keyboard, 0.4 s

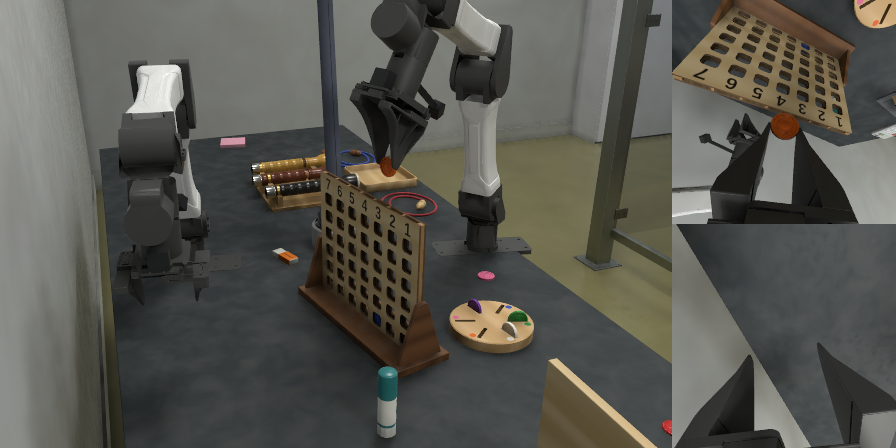R -252 492 886, -1 100 -1, 99 1 16, 75. L 79 326 1012, -39 85 -35, 69 2 -73, 31. Camera 610, 0 39 92, 100 1 0

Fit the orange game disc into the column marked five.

L> a43 r3 w14 k2 e11 x3
